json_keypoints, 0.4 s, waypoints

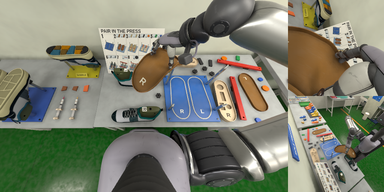R 380 -69 1170, 2 2 -100, 73 69 3, 77, tips 14 -2 106, 20 89 104, 5 88 106, -9 33 56. Base. Head 0 66. Camera 108 1 1443, 41 0 -91, 0 -100 0
{"arm": {"points": [377.6, -71.7, 1290.3, 344.8, -102.5, 1168.8, 415.7, -35.7, 1171.8], "thumb": [14.0, -1.9, 105.6], "index": [19.7, 88.5, 104.5], "middle": [5.3, 87.8, 105.8], "ring": [-8.5, 33.5, 55.6]}, "base": [0.0, 0.0, 0.000], "head": [0.001, 1.151]}

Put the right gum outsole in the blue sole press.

{"arm": {"points": [380.8, -74.9, 1289.5, 346.6, -106.4, 1168.0, 419.8, -37.4, 1171.2], "thumb": [18.1, -38.8, 86.1], "index": [20.2, 95.0, 101.4], "middle": [2.9, 120.2, 90.8], "ring": [-8.6, 33.3, 55.9]}, "base": [43.4, -47.7, 0.001], "head": [0.002, 1.150]}
